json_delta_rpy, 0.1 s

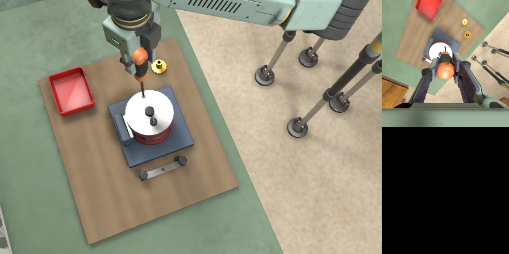R 817 31 1073, -1 0 -100, -90 -44 0, 31. Base. Camera 941 377 1752, -21 -25 -95, -88 48 7

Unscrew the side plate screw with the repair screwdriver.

{"arm": {"position": {"x": 0.1, "y": -0.4, "z": 4.0}, "rotation": {"roll": 0.0, "pitch": 0.1, "yaw": -1.8}, "grip": 0.00}}
